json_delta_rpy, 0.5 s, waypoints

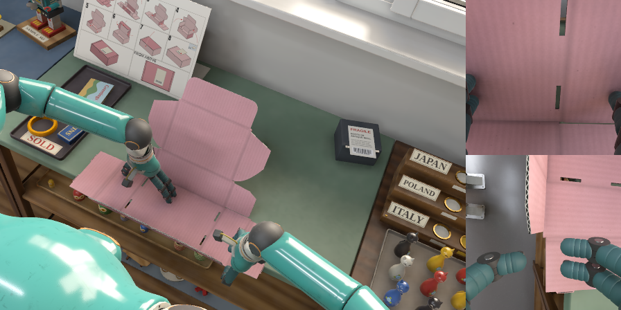R 376 -198 822, 16 30 -94, 98 9 19, 30, tips 0 -24 130, 12 23 131, -12 23 131. L 493 105 777, 14 -2 -99, 5 100 -1, 126, tips 0 75 145, 12 -74 147, -12 -74 146. Base. Camera -152 -328 1861, 61 20 -77, 44 -89 11

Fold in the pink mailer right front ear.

{"right": {"position": {"x": 4.8, "y": 28.9, "z": -35.9}, "rotation": {"roll": 0.0, "pitch": 0.1, "yaw": 0.1}, "thumb": {"thumb_x": 0.0, "thumb_y": 0.1, "thumb_z": 0.1}, "index": {"index_x": 0.0, "index_y": 0.3, "index_z": 0.1}, "middle": {"middle_x": 0.0, "middle_y": -0.1, "middle_z": 0.1}}, "left": {"position": {"x": -1.4, "y": 1.7, "z": -13.4}, "rotation": {"roll": 0.2, "pitch": 0.2, "yaw": -0.3}, "grip": 0.93, "thumb": {"thumb_x": 0.0, "thumb_y": -6.1, "thumb_z": 2.1}, "index": {"index_x": 0.0, "index_y": 3.9, "index_z": 1.7}, "middle": {"middle_x": 0.0, "middle_y": -0.1, "middle_z": -0.1}}, "base": {"forward": -0.7, "left": 0.5, "turn_left": 0.0}}
